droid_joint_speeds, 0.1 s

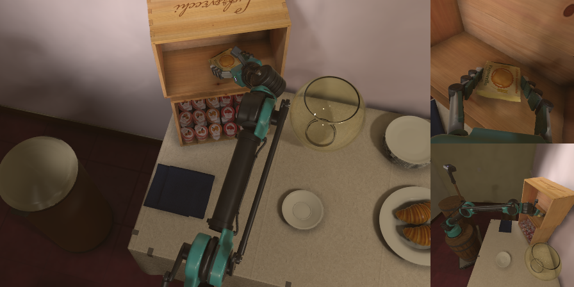R joints -54 53 79 -132 -59 -65, 658 846 1129, -21 79 -57, 97 26 0, 85. Camera 391 -40 2408, 10 44 -89, 95 -29 -3

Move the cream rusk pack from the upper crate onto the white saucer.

[0.02, -0.02, -0.10, 0.01, -0.02, -0.02, 0.30]
